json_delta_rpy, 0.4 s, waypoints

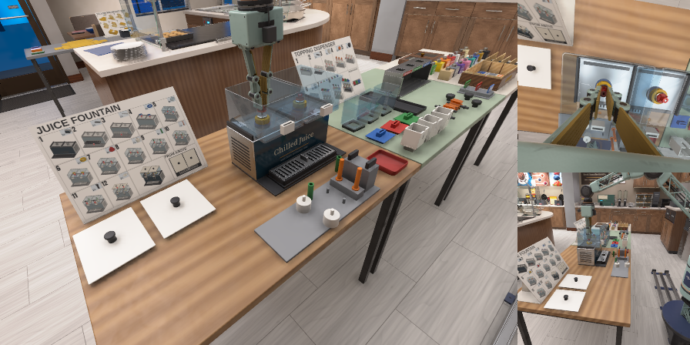R 877 -417 245, 0 0 -100, -42 -91 0, 13. Base. Camera 518 269 558, 39 -69 -61, -89 -45 -6

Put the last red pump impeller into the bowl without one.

{"arm": {"position": {"x": 0.0, "y": 0.0, "z": -8.9}, "rotation": {"roll": -0.1, "pitch": -0.1, "yaw": 0.0}, "grip": 0.04}}
